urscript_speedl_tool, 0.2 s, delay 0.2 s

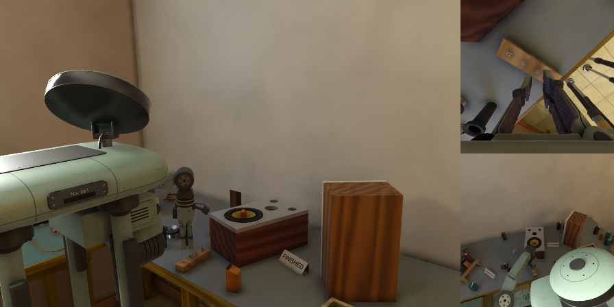R -173 611 1315, -1 100 0, -4 0 -100, 20. Base. Camera 701, -1 21 98, 100 3 0

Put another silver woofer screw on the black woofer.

speedl(in_tool([-0.001, 0.001, 0.005, 0.00, 0.00, 0.00]), a=5)
rq_move(211)
set_base([0.000, 0.000, 0.00])
